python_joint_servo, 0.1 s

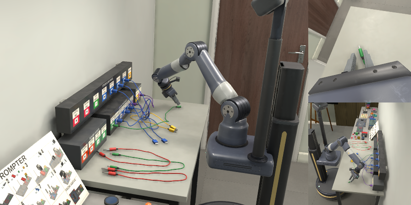R joints 34 54 66 -34 77 124, 411 -387 40, -48 -33 -81, -57 82 0, 25. Torso joints 422. Base. Camera 92 1609 758, 21 -92 -34, -97 -24 3
arm.servo_j([0.599, 0.941, 1.152, -0.593, 1.338, 2.164])
arm.gripper.move(0.025)
torso.move(0.422)
base.move(0.000, 0.000, 0.000)

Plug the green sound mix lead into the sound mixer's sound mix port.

arm.servo_j([0.601, 0.938, 1.163, -0.592, 1.323, 2.159])
